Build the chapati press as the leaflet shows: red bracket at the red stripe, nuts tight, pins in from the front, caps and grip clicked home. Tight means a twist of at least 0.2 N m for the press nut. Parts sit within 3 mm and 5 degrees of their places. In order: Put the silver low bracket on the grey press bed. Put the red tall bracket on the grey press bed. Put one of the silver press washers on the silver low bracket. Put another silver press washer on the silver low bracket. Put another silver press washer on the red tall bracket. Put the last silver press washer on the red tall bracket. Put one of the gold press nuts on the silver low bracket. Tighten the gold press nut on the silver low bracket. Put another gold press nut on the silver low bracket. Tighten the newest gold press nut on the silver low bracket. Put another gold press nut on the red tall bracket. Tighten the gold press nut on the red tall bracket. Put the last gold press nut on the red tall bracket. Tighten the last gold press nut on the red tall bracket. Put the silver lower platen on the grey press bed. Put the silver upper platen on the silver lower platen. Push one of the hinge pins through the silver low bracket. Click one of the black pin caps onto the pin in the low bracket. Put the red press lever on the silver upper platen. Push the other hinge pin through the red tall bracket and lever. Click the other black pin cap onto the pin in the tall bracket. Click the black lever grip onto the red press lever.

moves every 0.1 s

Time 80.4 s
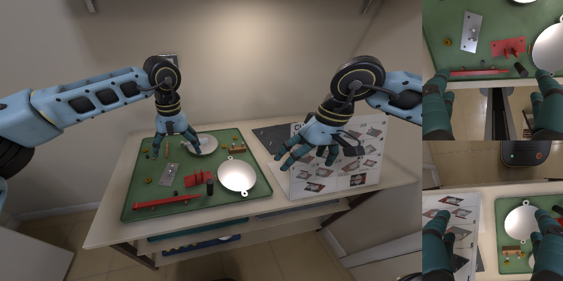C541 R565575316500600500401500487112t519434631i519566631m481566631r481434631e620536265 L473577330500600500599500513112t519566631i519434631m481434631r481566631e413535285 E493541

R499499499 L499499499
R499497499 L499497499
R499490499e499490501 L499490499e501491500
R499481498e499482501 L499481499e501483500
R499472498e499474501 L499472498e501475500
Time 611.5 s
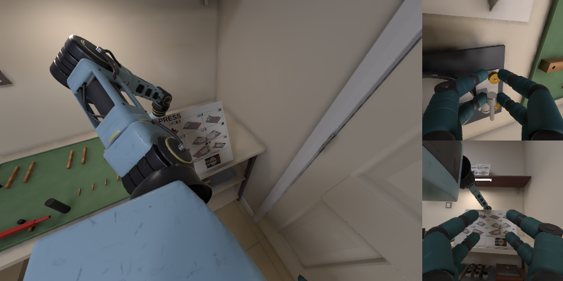C546 R548610242454449573586494550036t519474631i519526631m481526631r481473631e586583150 L427627384464593494419465453012t519514631i519486631m481486629r481512629e434527330 E563546

L511528483499499499500
L505525491
L502516497
L500507499
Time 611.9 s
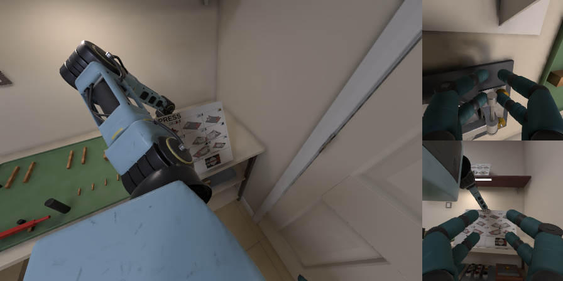C546 R548610242454450573586494550036t519474631i519526631m481526631r481473631e586583150 L430635381465593493419466453012t519514631i519486631m481486629r481512629e435529332 E563546

hold
L499499498
hold
hold
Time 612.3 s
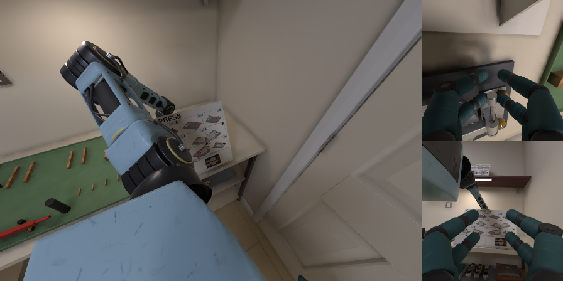C546 R548610242454450573586494550036t519474631i519526631m481526631r481473631e586583150 L429635381465593493419466453012t519514631i519486631m481486629r481512629e435530332 E563546

hold
L499499500
L499499500500501500500
L498498500
hold
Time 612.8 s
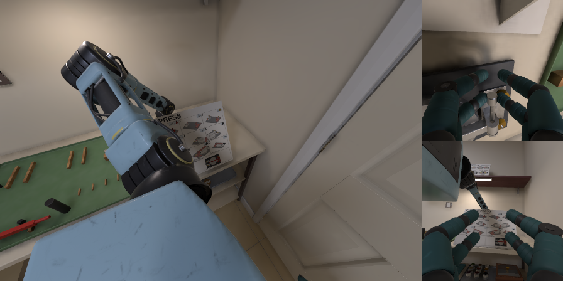C546 R548610242454450573586494550036t519474631i519526631m481526631r481473631e586583150 L429635381465593493419466453012t519514631i519486631m481486629r481512629e435530332 E563546

L498498500
L499499501
L499499501
L499499501
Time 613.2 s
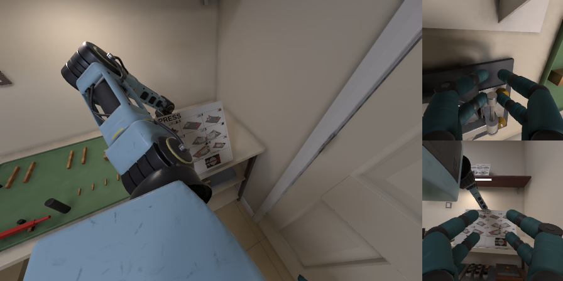C546 R548610242454450573586494550036t519474631i519526631m481526631r481473631e586583150 L429635382465593493419466453012t519514631i519486631m481486629r481512629e435530332 E563546

hold
L499499500
L498499501
L498499502
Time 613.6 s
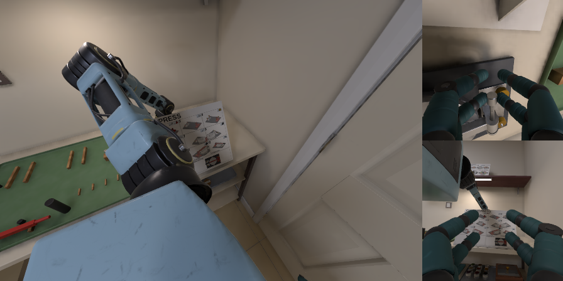C546 R548610242454450573586494550036t519474631i519526631m481526631r481473631e586583150 L428635382465593493419466453012t519514631i519486631m481486629r481512629e435530333 E563546

L497499504
L497499504
L496499505
L496499505
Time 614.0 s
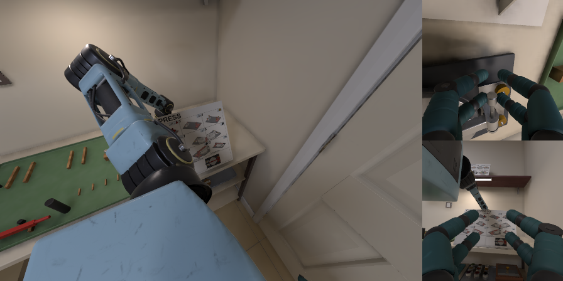C546 R548610242454450573586494550036t519474631i519526631m481526631r481473631e586583150 L427635384465593493419466453012t519514631i519486631m481486629r481512629e435531333 E563546

L496499505
L496499505
L496499505
L496499505
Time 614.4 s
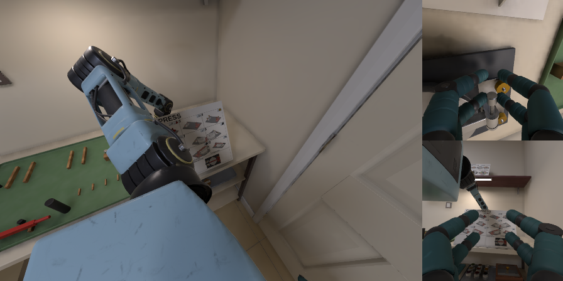C546 R548610242454450573586494550036t519474631i519526631m481526631r481473631e586583150 L426635386465593493419466453012t519514631i519486631m481486629r481512629e436532334 E563546

L496499505
L496499505
L496499505
L496499505
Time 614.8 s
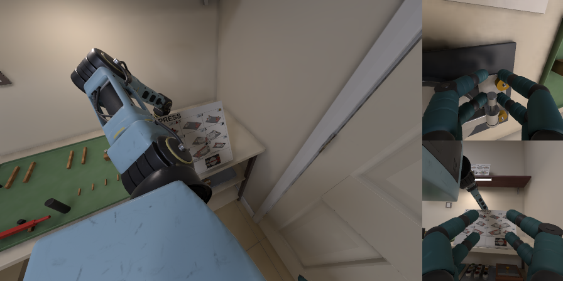C546 R548610242454450573586494550036t519474631i519526631m481526631r481473631e586583150 L425635388465593493419466453012t519514631i519486631m481486629r481512629e436533335 E563546

L496499505
L496499505
L496499505
L496499505
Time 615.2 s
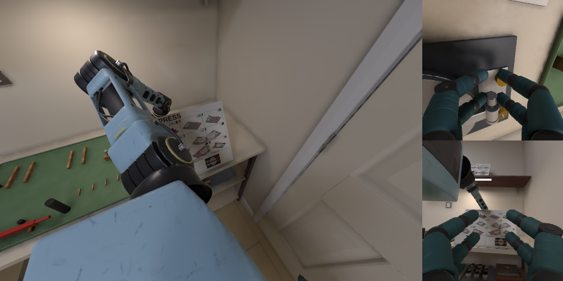C546 R548610242454450573586494550036t519474631i519526631m481526631r481473631e586583150 L424635390465593493419466453012t519514631i519486631m481486629r481512629e437535335 E563546

L496499505
L497499504
hold
hold
